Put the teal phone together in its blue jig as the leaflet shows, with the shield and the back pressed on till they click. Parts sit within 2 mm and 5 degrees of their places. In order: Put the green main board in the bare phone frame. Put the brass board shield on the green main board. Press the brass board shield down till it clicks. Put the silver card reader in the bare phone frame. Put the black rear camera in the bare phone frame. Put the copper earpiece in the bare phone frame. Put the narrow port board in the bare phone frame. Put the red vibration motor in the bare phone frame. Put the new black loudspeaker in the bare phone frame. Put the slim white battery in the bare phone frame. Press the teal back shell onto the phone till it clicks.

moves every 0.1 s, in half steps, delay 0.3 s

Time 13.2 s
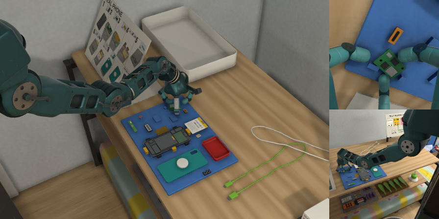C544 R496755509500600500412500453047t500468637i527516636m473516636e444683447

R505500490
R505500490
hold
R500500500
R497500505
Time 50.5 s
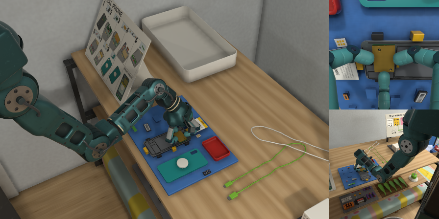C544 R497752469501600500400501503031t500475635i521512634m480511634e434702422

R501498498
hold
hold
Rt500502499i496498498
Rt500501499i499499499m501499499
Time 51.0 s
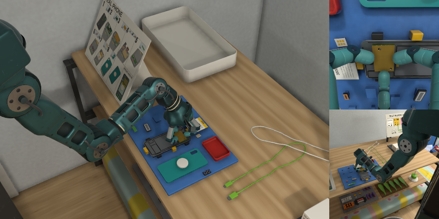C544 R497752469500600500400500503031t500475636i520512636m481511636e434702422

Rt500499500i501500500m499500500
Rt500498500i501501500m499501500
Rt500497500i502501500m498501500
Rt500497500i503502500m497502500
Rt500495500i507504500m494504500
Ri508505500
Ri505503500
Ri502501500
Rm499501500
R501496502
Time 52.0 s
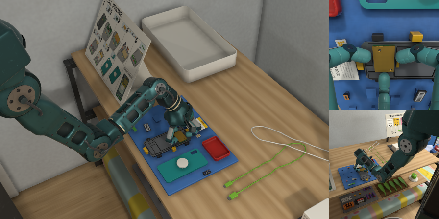C544 R498752468500600500400500503043t500469636i526515636m475514636e434702422

R500490500
R500478500
R500468500
R500468500
R500478500
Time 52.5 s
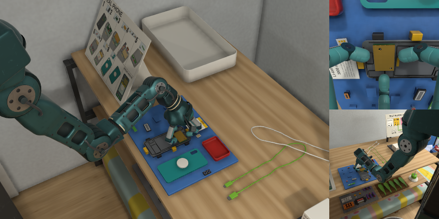C544 R498751468500600500400500503047t500468636i528516636m473516636e435702422

R500488500
hold
hold
hold
R515492502500510500500t500496506i505503508m494503508
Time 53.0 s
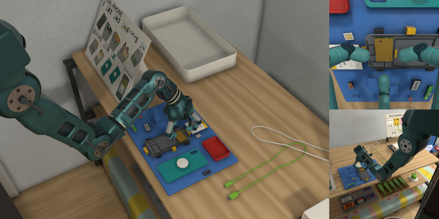C544 R498744468500600500400500503047t500468636i528516636m473516636e435701423

R533482505501520498500t500489514i506504513m493504513
R555468509504534493500t500488515i511506515m488507515
R567460510507546488500i508505510
R574454512512552484500
R572456512515552479500
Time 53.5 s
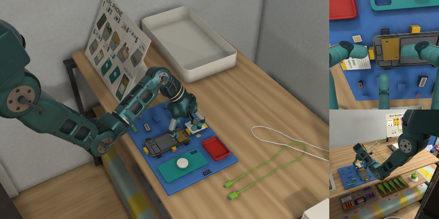C544 R502741469501600501401501514061t500461646i533519646m467519646e438699425

R557464510516542477500
R538476508515530479500t500498500
R518488503509514487500
R504496501503504495500
R498500501
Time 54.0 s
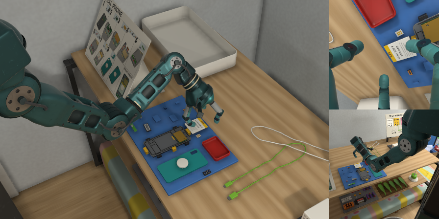C544 R521731472520598510417512555075t500455652i540523653m460523652e448691432

hold
hold
R500500500
R500504500
R500518500e500518500
R500534500e500536500
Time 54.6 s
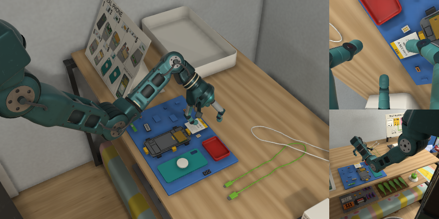C544 R522730473524596511420513559076t500454653i540523653m460523652e447691432

R500546500e500546500
R501546502e500544500
R500540500e500542500
R500524500e500532500
hold
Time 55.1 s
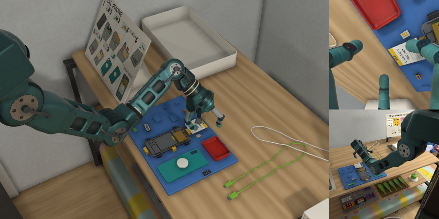C544 R522738473524596511420513558076t500454653i540523653m460523652e447698432

hold
hold
hold
R499512498
R498522499
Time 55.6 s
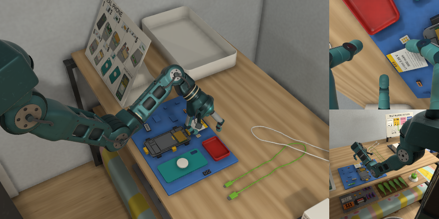C544 R522742473524596511420513558076t500454653i540523653m460523652e448704432

R498522499
R500516500
R500512500
R501508502
R502504501
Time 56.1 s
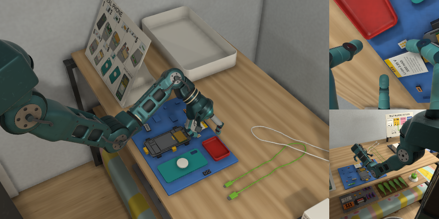C544 R522746473524596511420513558076t500454653i540523653m460523652e447705432

R507500502
R509498504
R512500507
R514500506
R514500506
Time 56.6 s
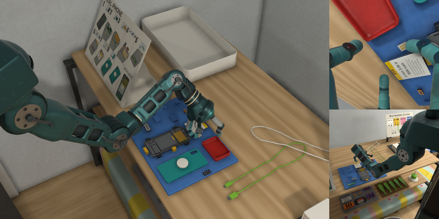C544 R523747473524596511420513558076t500454653i540523653m460523652e447704432

R514500506
R514500504
R509500504
R505500503
R502500501
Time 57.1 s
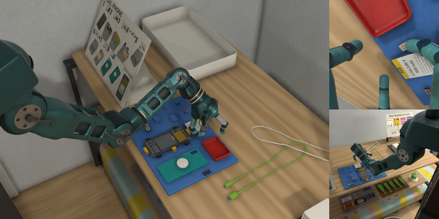C544 R526747475524597511420513558076t500454653i540523653m460523652e450702434

hold
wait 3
R504502501
R507502504
R512502505
R514502506
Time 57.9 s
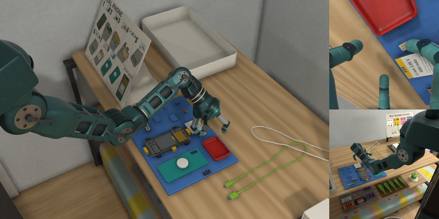C544 R527747475524596511420513558076t500454653i540523653m460523652e451700435

R514502506
R512502505i499499500
R509502504
hold
hold
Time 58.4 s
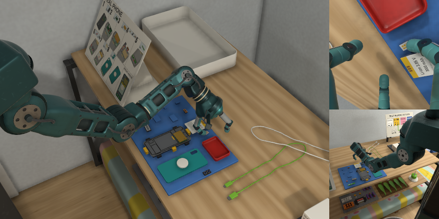C544 R530747476524597511420513558077t500454653i541524653m460523652e454698436

Ri498499500
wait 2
R506502500
R511502501
R513502500
R515500502i498499500
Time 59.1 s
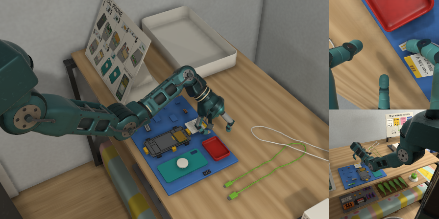C544 R531747477524597511420513558076t500454653i540523652m460523652e454697437

R515500502
R513502500
Ri501500500
R502500499
R500496500
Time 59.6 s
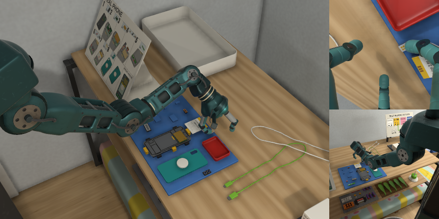C544 R535747477524597511420513558075t500454653i539523652m460523652e457694438

R500490500
R500484500
R498480501
R498486501
R500494500
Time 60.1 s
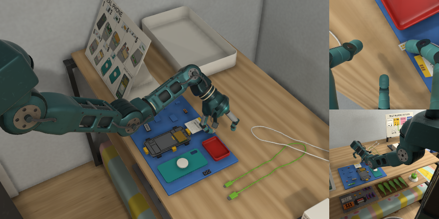C544 R535746477524596511420513558075t500454653i540523652m460523652e457694438

hold
hold
Rt500503498i498499498m502499499
R498498499499498502500t500508492i493496491m507496492
R496498499497498505500t500511487i489494485m510494487
R493498498496498507500t500512487i490494487m511494486
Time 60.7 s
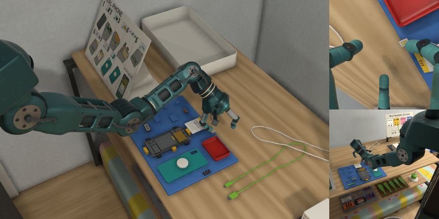C544 R535744477524596511420513558075t500454653i540523652m460523652e457694438

R491502496496496509500t500511491i491495492m509495491
R491504496495496510500i491495497m509495496
R491504496495496510500i491495499m508495498
R491504498495496512500t500502499i495497499m505497499
R491506496495496512500t500503500i495497500m505497500
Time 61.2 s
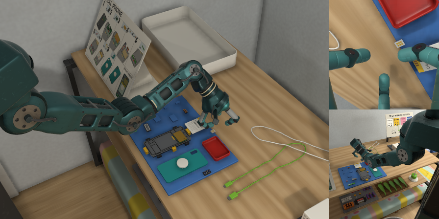C544 R533744476518598509418510556043t500470637i526515637m474515637e458693438

R491508496495496510500t500505500i496498500m504497500
R491508496495496510500t500505500
R491506498496496509500t500504500
R493508498496496507500t500504500
R493508498495496506500t500501499i498499499m502499499
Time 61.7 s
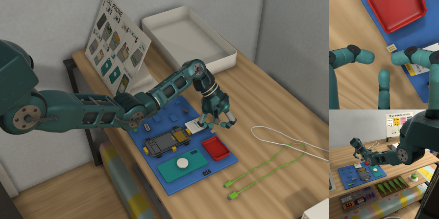C544 R531745475508600504415505553026t500476637i517510637m482510637e460690439

R496506499497498505500t500504497i494496496m507496496
R496504499499498504500t500501499i499499499m501499499
R498502499499498504500t500503499i497498498m504498498
R498502499t500500502i504502502m497502502
hold
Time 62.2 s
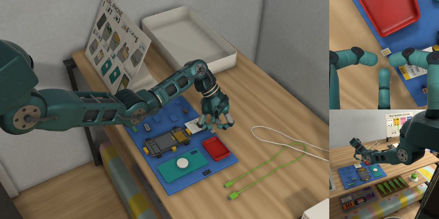C544 R529747475501600501413501550016t500481635i513508635m487508635e462687441

hold
Rm498501501
hold
R500504500
R498516501
R498526501
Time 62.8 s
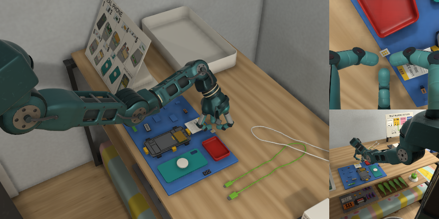C544 R528747475500600500413500549020t500481637i516509636m485509636e463686441

R500528500
R500522500
R500514500
R500510500
hold
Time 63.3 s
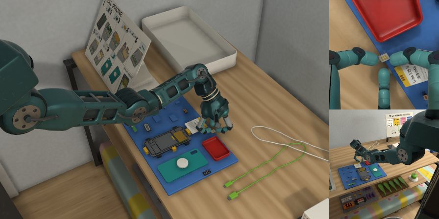C544 R528752475500600500413500549020t500481637i516509636m484509636e463686441

hold
hold
Rt500506500i496498500m504498500
hold
Rm504498500
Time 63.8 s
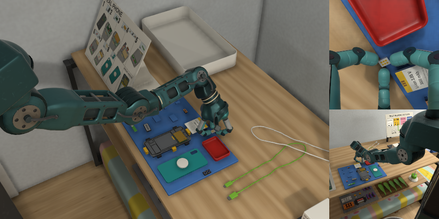C544 R528755475500600500413500549020t500481637i516509636m484509636e463685441

Rt500505500i496498500m504498500
Rt500501499i499499499m502499499
Rt500503497i496498497m504497496
R500500500i496497496m505497495
R500496500m505497496
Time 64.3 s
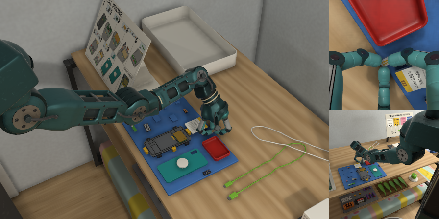C544 R528754475500600500413500549012t500487638i513508637m487508637e463685441

R500490500
R500484500
R497476497500506500500
R493470492498512501500
R482472480498530501500
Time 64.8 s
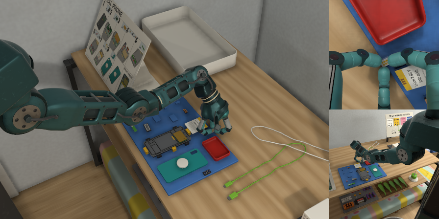C544 R528753475500600500413500549013t500487637i513508636m487508637e463686441

R465482466500554500500
R455490459502570499500
R453492461503576497500
R471484479509572489500
R501472502520564477500
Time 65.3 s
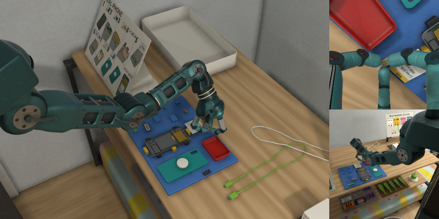C544 R523747469500600501432500573013t500487637i513508636m487508637e461689439

R523466520530556468500
R533470534540552465500
R530476545545550470500
R521478550550550477500
R511482553552552487500
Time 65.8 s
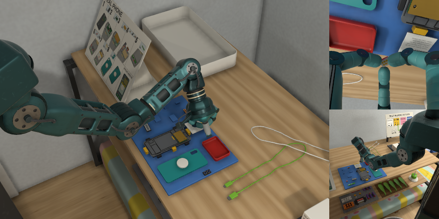C544 R522740469523596515484488598013t500487637i513508636m487508637e457696436

R501484554555552496500
R492486550556552505500
R484490546554552513500
R477492544550552521500
R470494540546552528500
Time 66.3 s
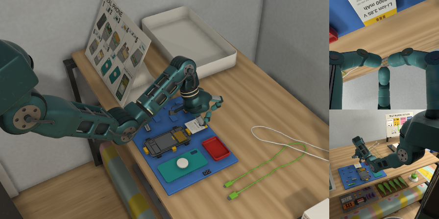C544 R526735484549578539526444579013t500487637i513508636m487508637e454699434

R462496534542550536500
R455498530539550541500
R447502524532550547500
R440504517527550550500
R436504508520550555500
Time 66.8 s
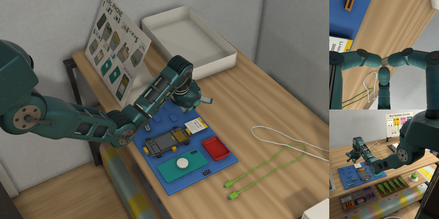C544 R518733495552572545569433527013t500487637i513508636m487508637e453701433

R429506500512548557500
R426510488502548558500
R424516476494548558500
R429522462484550553500
R436530446474552547500
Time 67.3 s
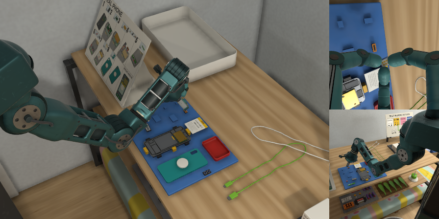C544 R499734497533586538594474477013t500487637i513508636m487508637e450703431

R448536442469556538500
R465540444469560530500
R483534461477566521500
R503518482488572510500
R518506497495574504500
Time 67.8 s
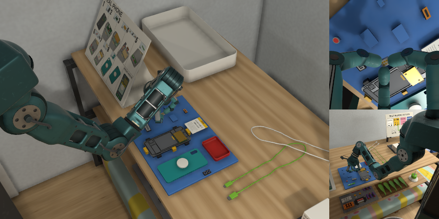C544 R482742484506599510575502434013t500487637i513508636m487508637e446708427

R525502499498574501500
R528500496500576500500
R528498490500576500500
R528500483499576498500
R527502478499574498500
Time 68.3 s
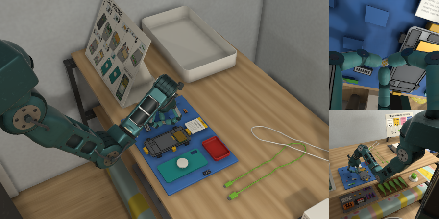C544 R485746480499600500517500401013t500487637i513508636m487508637e441711423

R520508477499564498500
R513516482499544498500t500502499
R507520490499524498500
R503516495
hold
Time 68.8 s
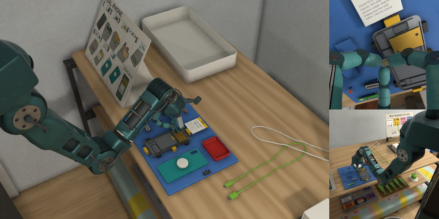C544 R492747475500600500453500412013t500487637i513508636m487508637e437714420

R500502500
R500500500500500500500
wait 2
R501500502500502500500
R501502502
R499504502500502500500
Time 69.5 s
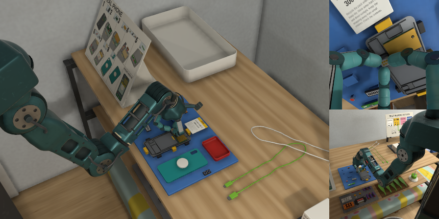C544 R492750474500600500447500415013t500487637i513508636m487508637e436715419

hold
R500504500
hold
hold
R500502500
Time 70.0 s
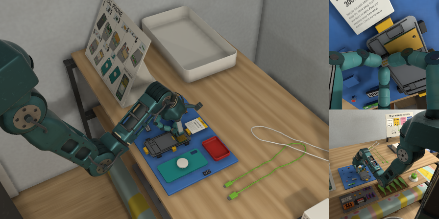C544 R492750474500600500446500416013t500487637i513508636m487508637e436715419

hold
hold
R498500499
hold
hold
hold
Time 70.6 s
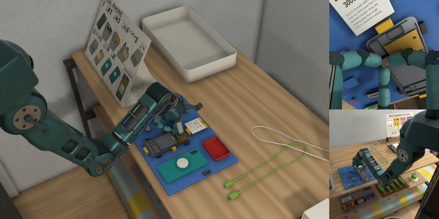C544 R492751474500600500446500416013t500487637i513508636m487508637e436715419

Rt500501499i497499498m503499498
Rt500500499i499500500m501500500
Rt500499500i501501500m499501500
Rt500498500i502501500m498501500
Rt500497500i503502500m497502500
Rt500497500i503502500
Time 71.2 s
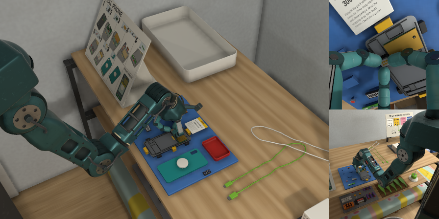C544 R492751474500600500446500416013t500486636i513508636m487508637e435715419

hold
hold
R500498500
R500494500
R500484500t500499500
R500470500i499500500
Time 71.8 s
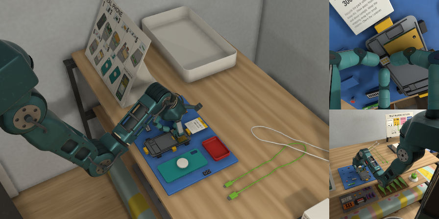C544 R492751474500600500446500416020t500483637i516509636m484509637e435715419

R500466500
R500472500
R500484500
R500492500
R500498500
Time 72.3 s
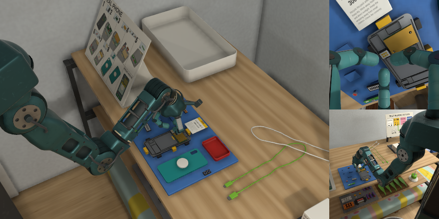C544 R492746474500600500446500416020t500482636i516509636m484509637e437714420

hold
hold
R510498485t500494500i505503501m495503500
R522496462t500492500i507504501m494504500
R538496437
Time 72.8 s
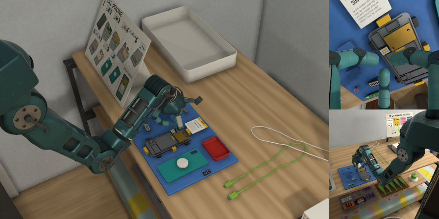C544 R492743474500600500446500416020t500482636i516509636m484509637e437714420

R549496419i503502500
R551498410
R553500410500498500500
R553506410
R553512412
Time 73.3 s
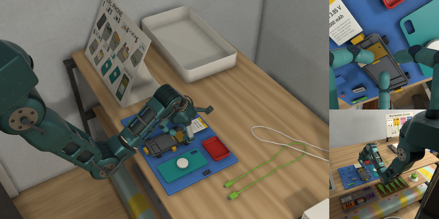C544 R501742459500600500446500416035t500474636i522513637m478513637e440714415

R552518412
R550520415
R539516433
R526512455
R514506477
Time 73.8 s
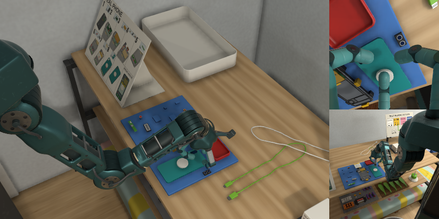C544 R515745435500600500447500415035t500474636i522513637m478513637e446713406

hold
hold
hold
R501514502
R501528502
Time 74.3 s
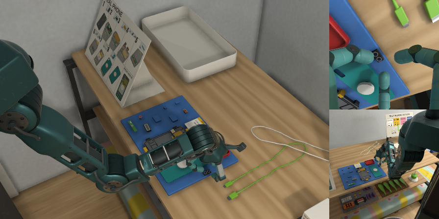C544 R521748427500600500447500415035t500474636i522513637m478513637e450712402

R499530502
R498524501
R500516500
R500510500
hold
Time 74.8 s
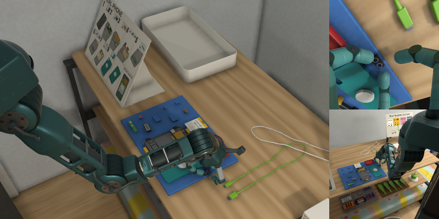C544 R521753427500600500447500415035t500474636i522513637m478513637e449713402

hold
R500500500
hold
Rt500504500i497498500m503498500
Rt500506500i495497500m505497500
hold
Rt500501500i495497500m502499500
Rt500501498i498499498m503498497
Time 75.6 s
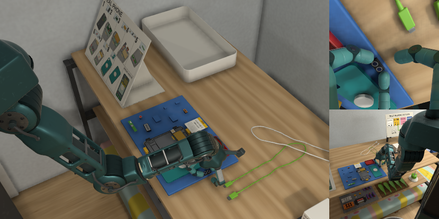C544 R521755427500600500447500415034t500475636i522513637m478513637e448713402

Rt500502497i497498497m506497496
hold
R500496500t500505498i498499499
R500492500
R500486500
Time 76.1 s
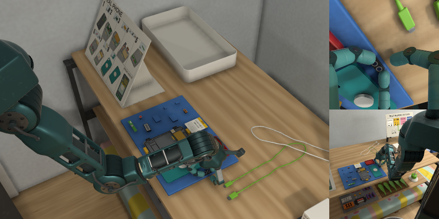C544 R521755427500600500447500415026t500477637i516509635m480511637e448713402

R499482502
R496474507
R491466519
R477474550
R463486581
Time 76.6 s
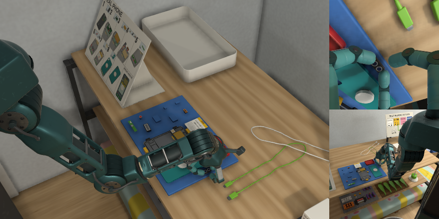C544 R520752427500600500447500415025t500477637i514508634m480511637e448713402

R457494596
R455498596
R455498596
R456498594
R457498596
